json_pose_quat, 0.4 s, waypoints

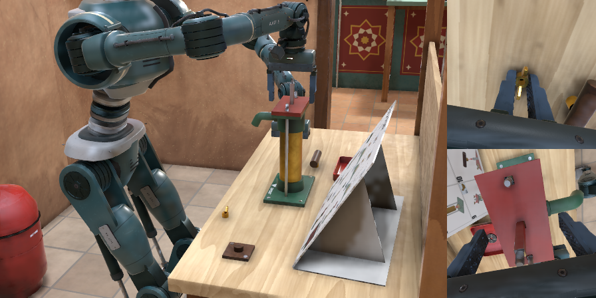R 491 -5 268, 1 0 -100, -100 2 -1, 94. L 454 199 13, 1 1 -100, 100 -1 1, 16. Base. Camera 743 -1390 681, -28 89 -37, 96 29 -3
{"right": {"position": [0.491, -0.005, 0.268], "rotation": [0.002, -0.701, 0.713, -0.002], "gripper": 0.094}, "left": {"position": [0.454, 0.199, 0.013], "rotation": [0.002, 0.711, 0.704, 0.007], "gripper": 0.016}, "base": [0.000, 0.000, 0.000]}

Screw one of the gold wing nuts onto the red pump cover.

{"right": {"position": [0.479, -0.040, 0.297], "rotation": [0.001, -0.701, 0.713, -0.001], "gripper": 0.054}, "left": {"position": [0.454, 0.198, 0.061], "rotation": [0.005, 0.640, 0.768, 0.003], "gripper": 0.008}}
